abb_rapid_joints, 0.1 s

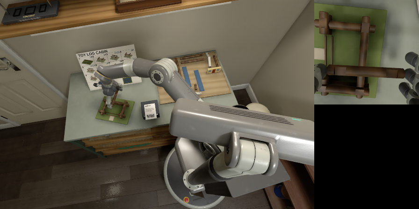R joints -24 58 30 68 -46 65 65, 596 476 113, 4 9 -99, 90 -45 0, 133, tips 0 -80 176, 30 74 179, 0 76 177, -30 73 179. Torso joints 783. Base. Camera -70 266 1137, 45 -6 -89, -27 -96 -7
MoveAbsJ [-24.4,57.8,30.1,67.9,-45.8,65.3,64.5], vmax, fine, tool0;
g_MoveTo 132.9;
Set_thumb [0.0,-80.0,175.6];
Set_index [30.3,73.7,178.5];
Set_middle [0.0,76.2,177.4];
Set_ring [-30.3,72.9,178.6];
Set_torso [783.2];
Set_base [0.0,0.0,0.0];

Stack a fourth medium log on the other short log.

MoveAbsJ [-31.5,62.8,28.3,56.9,-46.4,70.5,65.0], vmax, fine, tool0;
g_MoveTo 118.1;
Set_thumb [0.0,-77.1,176.7];
Set_index [30.3,73.5,178.5];
Set_middle [0.0,72.8,178.4];
Set_ring [-30.3,73.2,178.6];
